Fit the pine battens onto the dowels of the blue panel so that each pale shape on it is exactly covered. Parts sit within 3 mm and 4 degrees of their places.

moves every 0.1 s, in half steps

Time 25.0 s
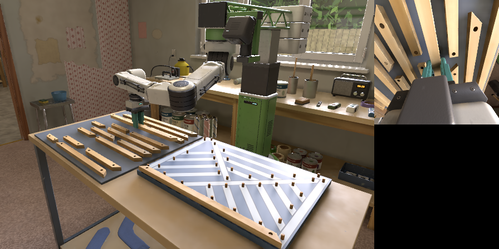C521 R443607532500600500567501574021e497555470

R567446439e585470458
R590476421e620484456
R600494411e645494460
R600498411e653496472
R601500412e661496486
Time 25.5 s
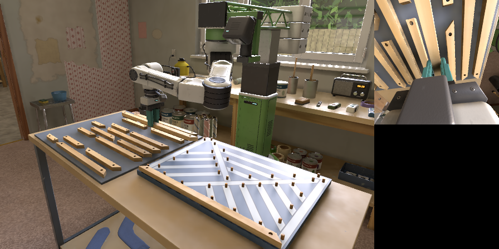C521 R465600512499600500567501574021e529551460

R605500415e664496501
R608500417e663496518
R611500423e663494534
R615498431e660494549
R618498436e653492564
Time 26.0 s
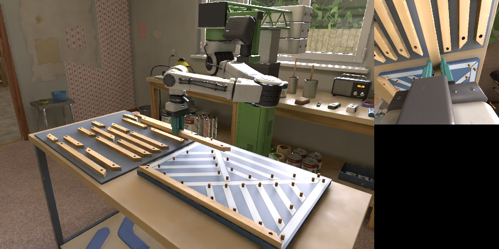C521 R494600491499600500567501574021e573550466

R620500440e649492579
R624500445e637490592
R626498452e623488602
R628498456e610488609
R629498460e599486616
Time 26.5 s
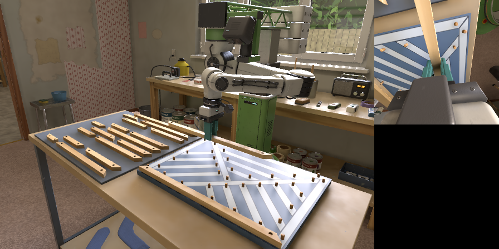C521 R523600478499600500567500574021e608547491

R631500464
R629500468
R625502469
R609510473
R588518476
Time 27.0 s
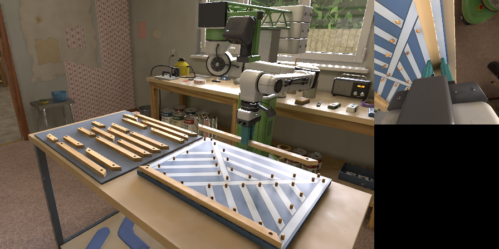C521 R557601469499600500567501574021e625546519

R557526484
R529528493e503504515
R510520498e502502507
hold
hold
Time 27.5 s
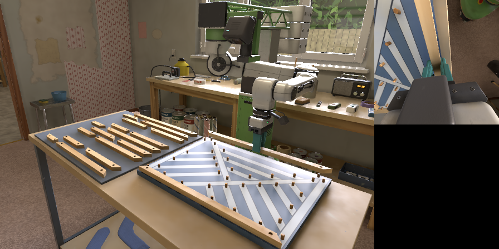C521 R568607466500600500567500574021e626548525

R497498500
hold
hold
R497498500
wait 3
R500500500
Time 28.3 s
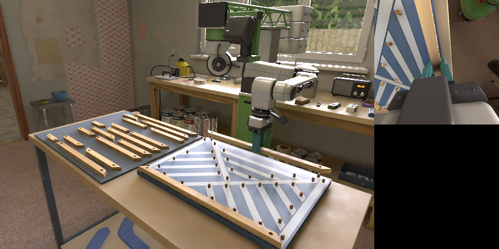C521 R567607466500600500567500574021e626548524

R500504500
R499508502
R499508502
R500510500
R500512500
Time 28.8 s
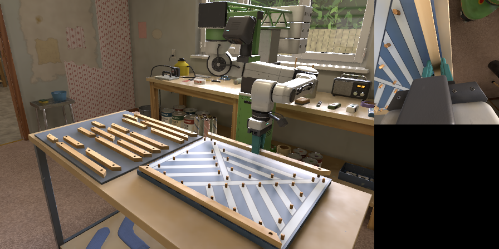C521 R567609466500600500567500574021e626549524

R500514500
R500514503
R500514503
R499510502
R500506500
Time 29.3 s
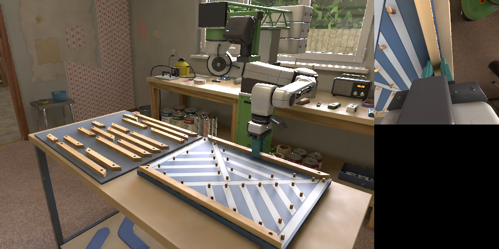C521 R567612467500600500567500574022e626551525

hold
hold
R500502500500500500510
hold
hold
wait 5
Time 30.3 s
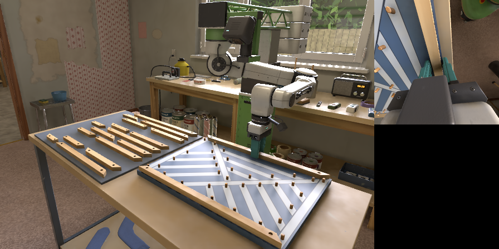C521 R567613466500600500567500574032e626551525

R499478502
R494458501
R467444496
R434444493
R399462491
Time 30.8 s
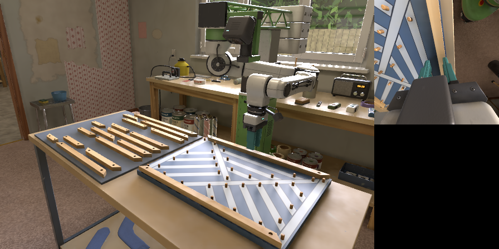C521 R560602466500600499567500574032e624547518

R378484489e443494385
R366496487e430496377
R365498489
R365500489
R366500487
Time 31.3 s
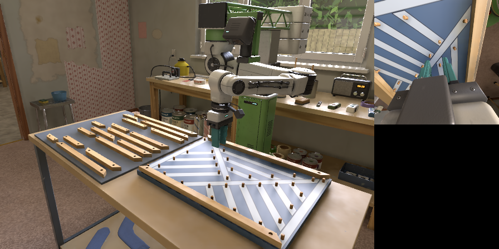C521 R530600463500600500567500574032e605546487

R366500487e388518407
R366500487
R365500489
R365500489
R366500487
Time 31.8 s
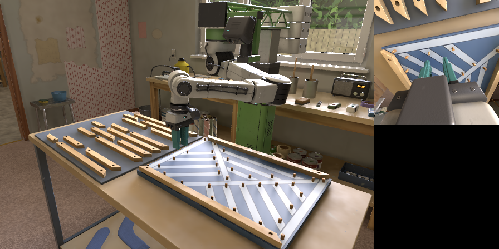C521 R491600460500600500567500574032e572549466

R366500487e370492460
R366498487e367490470
R365498486e371490481
R368498486e371492491
R373498485e373490501
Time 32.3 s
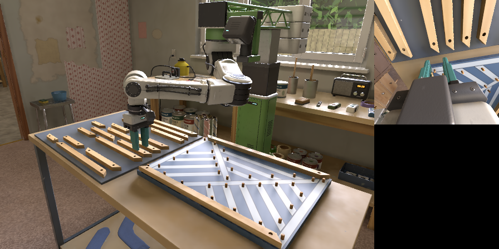C521 R458600457500600500567500575032e537547459

R388500487e388490508
R406500489
R431500490
R452498492
R475498496
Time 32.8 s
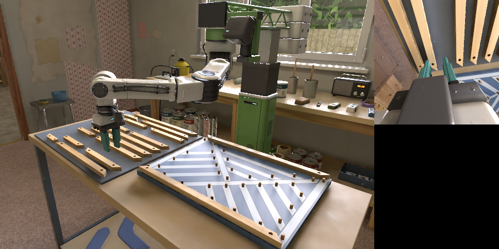C521 R432601454500600500567500574032e514545462

hold
hold
hold
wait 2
R503500500
hold
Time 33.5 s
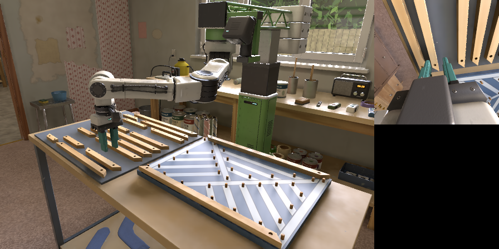C521 R432601454500600500567500574032e514545462

hold
hold
R482502506500500500505
R459504513
R428510522
R410512525
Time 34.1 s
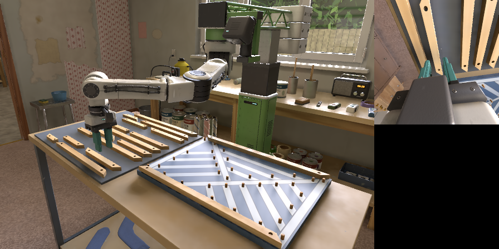C521 R423602456500600500567500574035e506546464

R399516529e396498547
R399522529500500500500e396494555
R415536526
R437548518
R465548508
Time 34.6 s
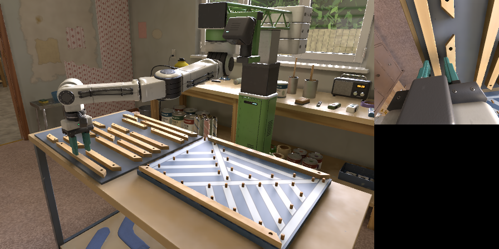C521 R401610463501600500567499574037e482547478

R487542503
R500524500
hold
hold
hold
R500500500500500500464
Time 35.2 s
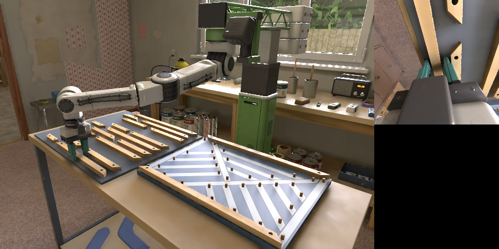C521 R399615464500600500567500574037e480550480

hold
hold
R500498500
hold
hold
hold
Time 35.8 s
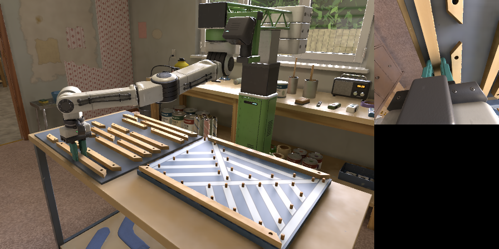C521 R399615463500600500567500574021e480550480

hold
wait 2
R500478500
R504456498
R522434492500496500500
R545428482500492500500
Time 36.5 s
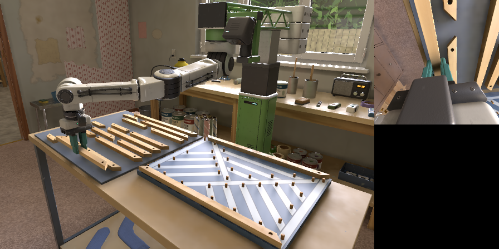C521 R402606462500600500565500576021e482547478

R581446470500488500500e582476443
R607474460501482498500e609490439
R622492454501476498500
R624500454503474500500
R626500452503472500500
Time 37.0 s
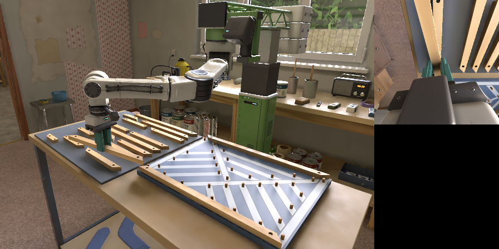C521 R431600451499600500550500587021e509545463

R626500452501470498500e619506473
R623500453500466500500e617502482
R623500453500466500500e611504489
R623500453501464498500e609508498
R623500455501464498500e609508505
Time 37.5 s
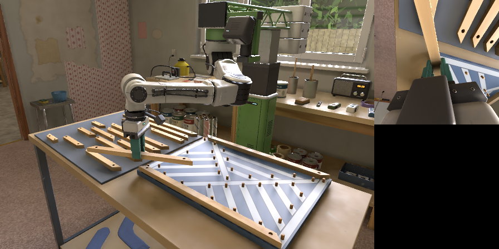C521 R460600440500600500524500597021e540547459

R623500455501462498500e602504510
R623500453501462498500e600502516
R623500453500462500500e596498521
R623498453500462500500
R622498454498462499500
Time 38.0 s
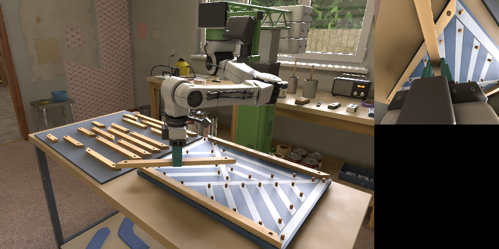C521 R493600428499600500490500599021e567548464

R622500454500462497500
R623498453500462500500e570498531
R623498453500462500500e565494531
R623498453500464500500e555504531
R622500454498466499500
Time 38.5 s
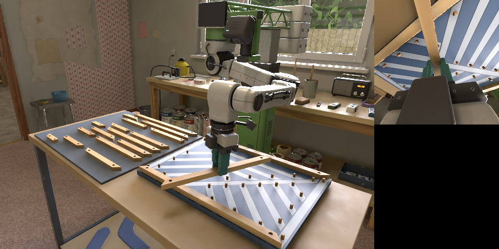C521 R528600414499600500453499589021e585548472

R622500454498468499500
R623500453500470500500
R621498451500472500500
R622500454498474499500e520488511
R619500454498476499500e509490502
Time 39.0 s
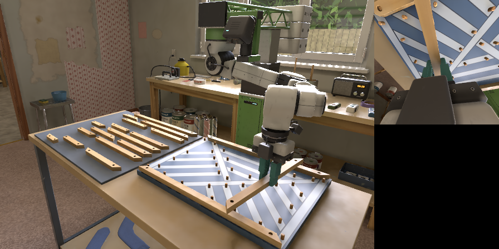C521 R557601403500600500434500575021e593548477

R616502455498480499500e498498496
R601508461498486499500
R581518470498492499500
R549526480
R523528490
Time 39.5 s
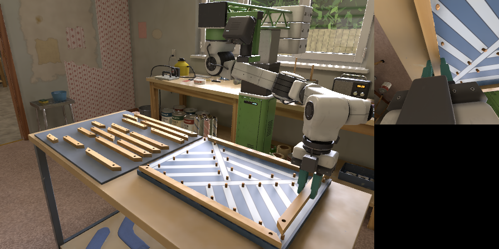C521 R582605393500600500425500567021e591548476

R507520495
hold
hold
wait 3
R499498502
hold
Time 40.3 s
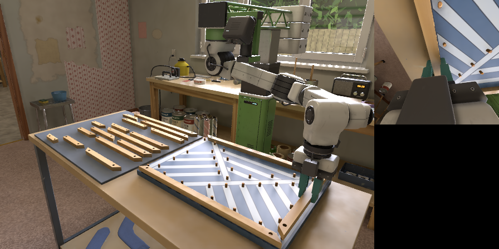C521 R582607393500600499426500567021e590549476

R499498502
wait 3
R500500500
R500504500
R500506500
R500508500
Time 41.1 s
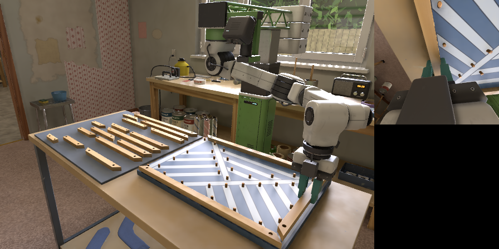C521 R582608393500600500426500567021e590550476

R502510501
R502514501
R500514500
R500514500
R500514500
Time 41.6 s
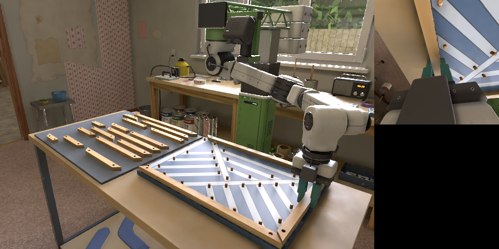C521 R582611393500600500426500567021e590551476

R500510500
R500506500
hold
hold
R500500500500500500510
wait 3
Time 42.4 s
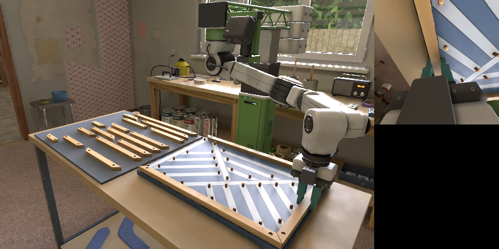C521 R582613393500600500426500567028e590552476

R500500500
hold
hold
hold
R500478500
R495456503
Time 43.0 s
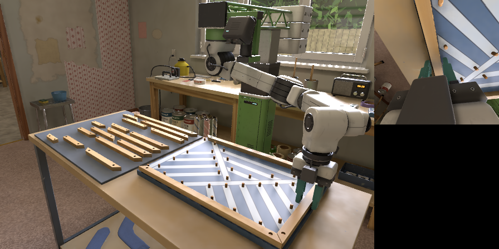C521 R582610393500600500426500567031e590552476

R472440521500506500500
R445444543500514500500e535484520
R417462564500524500500
R398484579503530500500
R388498585503536500500
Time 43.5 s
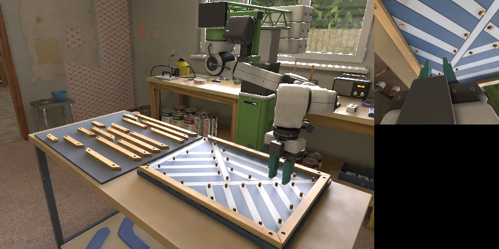C521 R563600407501600500439501579031e598550481

R388500585502538501500e512518514
R389502587502542501500e502512504
R387500586502546501500e494514498
R387500586502548501500e483516489
R388500585502548501500e481494482
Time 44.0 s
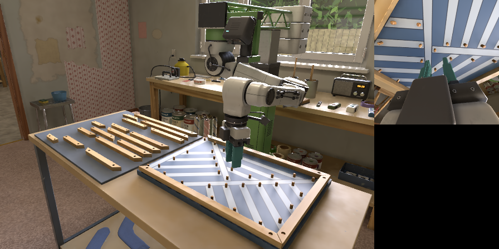C521 R534600430500600499475501597031e598554482

R387500586502550501500e473478473
R387500586502550501500e462484467
R387500586502550501500
R388500585502550501500
R390500583502550501500
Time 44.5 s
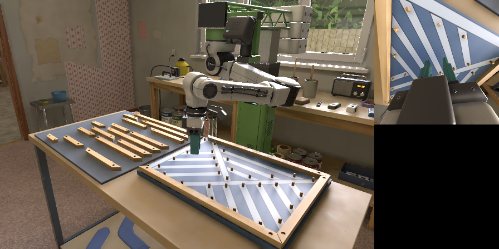C521 R508600450500600499515501599031e586552473

R390500583502548501500e413502455
R388500585500544500500e403496455
R390500586500540500500e395496459
R391500584500538500500e387502465
R395498580502534501500e383500473
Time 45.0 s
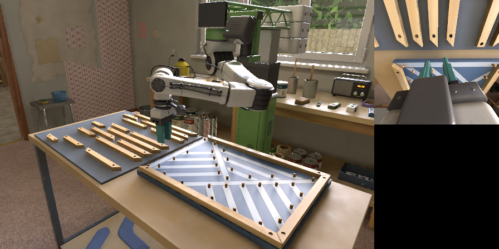C521 R476600474500600499555500583031e560552462

R407500571502528501500e391498482
R423500561500520500500
R442498546500514500500
R461498530502508501500
R480500515
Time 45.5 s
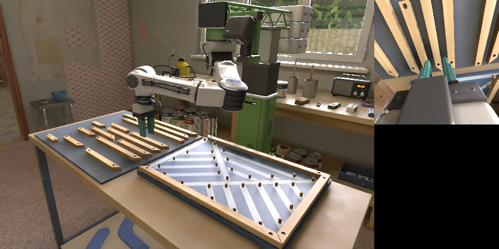C521 R460600486500600500567500575031e537552460

R493500505
hold
hold
R487502513500500500505
R470506527
R450510547
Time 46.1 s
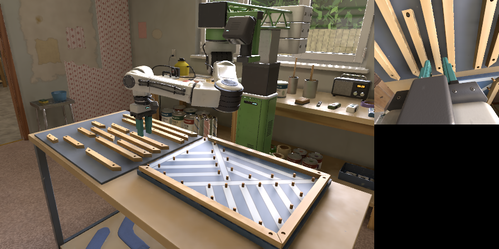C521 R457601488500600500567500574031e533553460

R435514558e414502511
R426518566
R427522565
R440536555
R457548537
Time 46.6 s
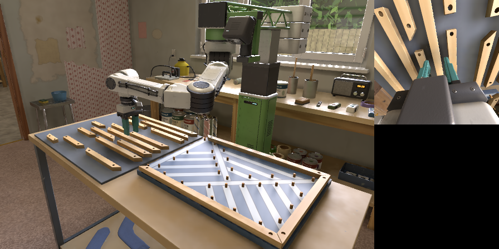C521 R439607505500600500567500575036e510556465

R478548521
R494538508
R500522500
hold
hold
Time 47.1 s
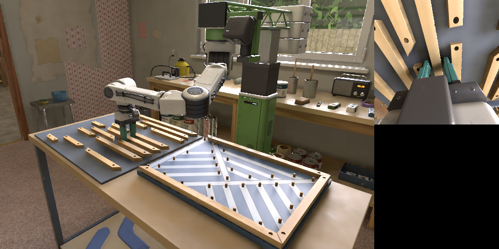C521 R436615507500600500567500574036e508561467

hold
hold
R500498500500500500464
hold
hold
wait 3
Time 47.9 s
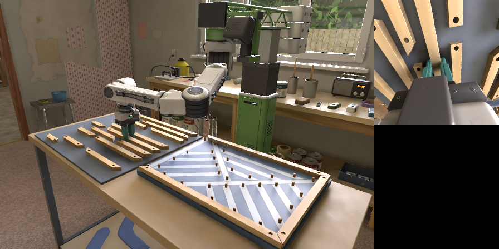C521 R436615507500600500567500575022e508561467

hold
hold
R500480500e498482496
R504456498
R520434488499488502500
R544428474500470500500
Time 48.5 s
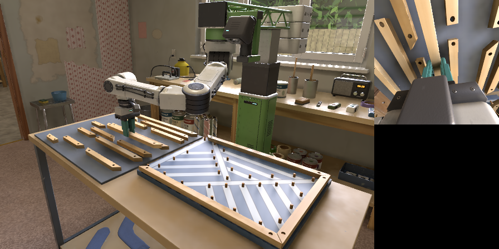C521 R437607506499600500564500577021e509556465

R573446454500442500500e577480475
R592476440501420498500e608474471
R597494437501408498500e618478477
R595498440501404498500e613496491
R592500443500402500500e612510501
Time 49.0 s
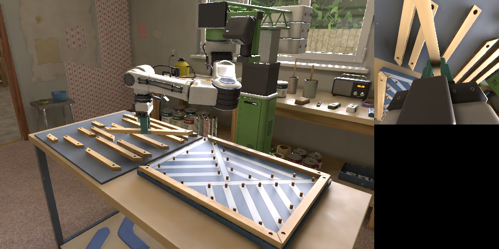C521 R457600494499600500508500600021e535552460

R592498440500404500500e613514509
R597500437500408500500e618500516
R600504437501416498500e620478520
R592508443501440498500e609476524
R576516451500466500500
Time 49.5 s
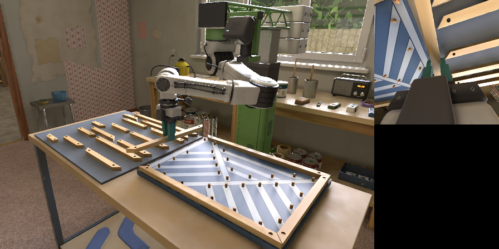C521 R485601476499600500430499571021e566550464

R548524469498486499500
R525528484
R508520496
R501506498500500500500
hold
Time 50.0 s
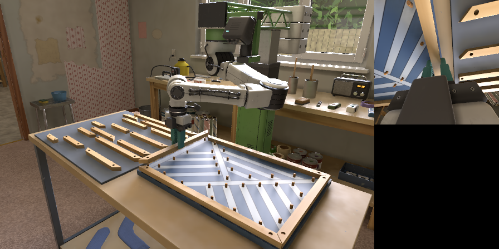C521 R492606472500600500426500567021e574553467

hold
R500502500
R500504500
R500506500
R500508500
R500512500
